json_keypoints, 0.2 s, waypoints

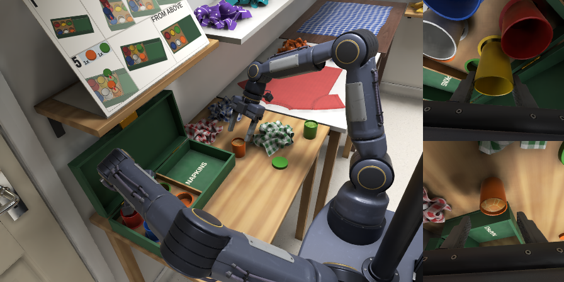R 495 -241 96, 16 45 -88, -94 34 0, 74. L 638 124 100, 22 -42 -88, 88 47 0, 56. Base. Camera 94 556 802, 42 -65 -64, -87 -49 -8
{"right": {"points": [475.7, -294.5, 201.7, 539.4, -257.0, 96.1, 450.8, -224.9, 96.1]}, "left": {"points": [611.6, 174.0, 205.6, 671.2, 141.8, 99.6, 604.5, 106.1, 99.9]}, "base": [0.0, 0.0, 0.000]}

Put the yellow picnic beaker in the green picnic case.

{"right": {"points": [475.8, -294.7, 201.6, 539.5, -257.2, 96.0, 450.9, -225.1, 96.0]}, "left": {"points": [611.7, 173.4, 199.8, 670.1, 140.5, 93.8, 605.7, 106.1, 94.1]}, "base": [-0.2, -0.1, 0.000]}
